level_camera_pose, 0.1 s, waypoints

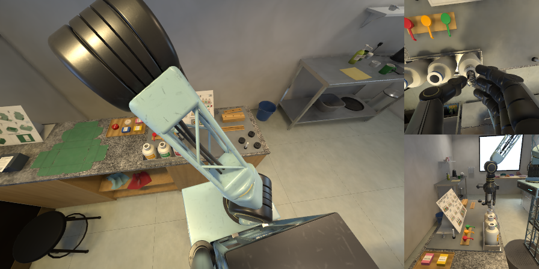R -165 722 490, 7 100 0, 100 -7 -4, 19, tips 0 -22 176, 30 16 177, 0 20 178, -30 16 177. Base. Camera 940, 0 81 58, 100 0 0
R459680372507600500600493496019t500500500i500500500m500500500r500500500 B500500500

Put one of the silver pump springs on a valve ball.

R459684372507600500600493496004t500503499i500501500m500495498 B500500499
